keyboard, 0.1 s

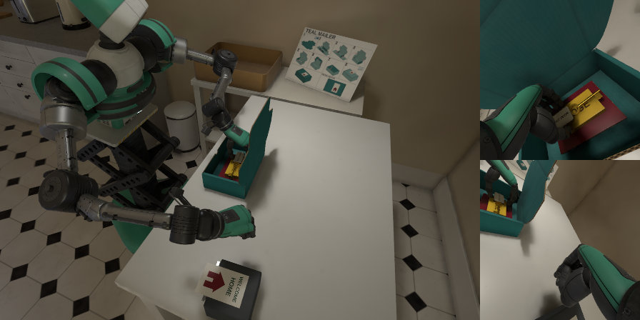R 0 605 361, 14 99 9, 82 -17 55, 0, tips 21 44 80, 17 48 124, 6 43 74, -10 40 66, -22 39 60. L 2 678 725, 0 100 0, -94 0 35, 44, tips 15 -17 125, 21 -76 125, 4 -76 125, -13 -76 122, -27 -79 110. Base. Camera 1476, 0 69 72, 100 -1 0

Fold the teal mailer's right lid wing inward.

L> a1 r6 x1
